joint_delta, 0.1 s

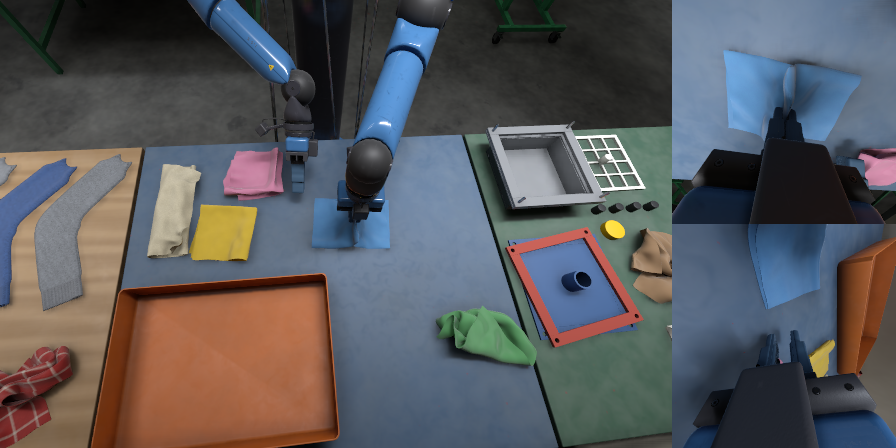R joints -53 -18 88 -45 -51 -13, 360 -48 41, 68 0 -73, 73 -1 68, 20. L joints -19 5 78 0 -84 19, 441 91 51, 0 0 -100, -1 -100 0, 6. Torso joints 840. Base. Camera 738 10 704, -39 5 -92, 0 100 6

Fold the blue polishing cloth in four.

L500500500500500500501 B500500500
